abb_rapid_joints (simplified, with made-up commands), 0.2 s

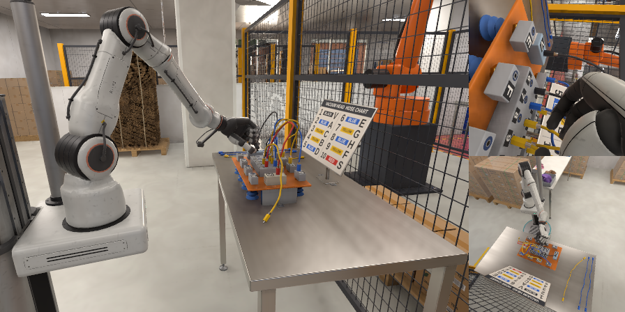R joints -38 20 117 70 -36 -99, 668 285 1055, 67 -47 -58, 58 82 1, 17, tips 25 40 155, 24 94 156, 9 62 105, -14 57 93, -30 56 84. Torso joints 588. Base. Camera 201 -784 1368, 30 91 -28, 95 -32 -1
MoveAbsJ [-37.9,20.0,116.9,69.8,-36.0,-99.2], v10, fine, tool0;
g_MoveTo 17.0;
Set_thumb [24.7,39.5,155.1];
Set_index [24.4,93.9,156.3];
Set_middle [9.0,61.9,105.4];
Set_ring [-14.1,57.4,93.5];
Set_little [-30.2,56.0,84.4];
Set_torso [587.9];
Set_base [0.0,0.0,0.0];

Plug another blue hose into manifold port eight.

MoveAbsJ [-38.0,20.1,116.9,69.8,-36.1,-99.1], v20, fine, tool0;
g_MoveTo 17.2;
Set_thumb [24.2,39.2,155.2];
Set_index [23.9,94.5,156.0];
Set_middle [8.9,62.3,104.8];
Set_ring [-14.1,57.5,93.1];
Set_little [-30.6,56.0,84.2];
Set_base [0.0,4.9,0.0];
